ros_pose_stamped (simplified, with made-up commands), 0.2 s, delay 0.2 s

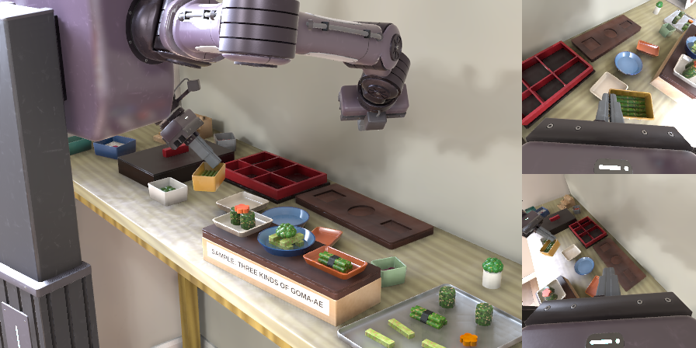R 376 -347 265, 53 55 -64, 72 -70 0, 0. L 366 33 111, 30 -64 -71, -88 -47 6, 2. Base. Camera -832 -1171 733, 70 62 -36, 66 -75 -3
right_pose: {position: {x: 0.3756, y: -0.3473, z: 0.2650}, orientation: {x: -0.834, y: -0.355, z: -0.389, w: 0.163}}
right_gripper: {position: 0.0000}
left_pose: {position: {x: 0.3665, y: 0.0326, z: 0.1108}, orientation: {x: 0.799, y: -0.465, z: 0.312, w: 0.219}}
left_gripper: {position: 0.0018}
base: {forward: 0.0000, left: 0.0000, turn_left: 0.000}

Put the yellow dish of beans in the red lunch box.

right_pose: {position: {x: 0.3757, y: -0.3474, z: 0.2648}, orientation: {x: -0.835, y: -0.355, z: -0.389, w: 0.162}}
right_gripper: {position: 0.0002}
left_pose: {position: {x: 0.4162, y: 0.0313, z: 0.1175}, orientation: {x: 0.860, y: -0.338, z: 0.342, w: 0.172}}
left_gripper: {position: 0.0001}
